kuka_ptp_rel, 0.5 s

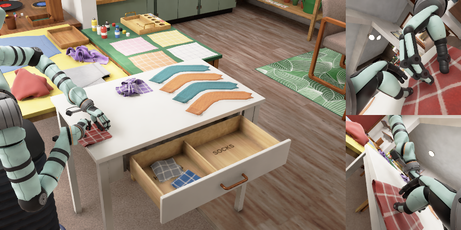R joints 4 18 -38 121 27 -47 11, 384 9 872, 36 36 -86, 60 62 50, 22, tips 13 22 105, 18 57 106, 3 56 105. L joints 61 46 -86 100 -30 -5 98, 461 -7 871, 19 -46 -87, -33 80 -50, 22, tips 13 -22 104, 17 -57 106, 3 -57 105. Torso joints 289. Base. Camera -34 -1321 1853, 46 70 -55, 84 -54 2

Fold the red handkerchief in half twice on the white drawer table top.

R: PTP_REL {A1 -1.29, A2 -1.39, A3 0.13, A4 1.00, A5 -1.83, A6 -1.28, A7 0.69}
R: GRIP(30.0)
L: PTP_REL {A1 0.58, A2 0.21, A3 -0.09, A4 0.20, A5 -0.50, A6 1.61, A7 -0.52}
L: GRIP(31.5)
L: SET_thumb({thumb_x -0.2, thumb_y 1.0, thumb_z -1.0})
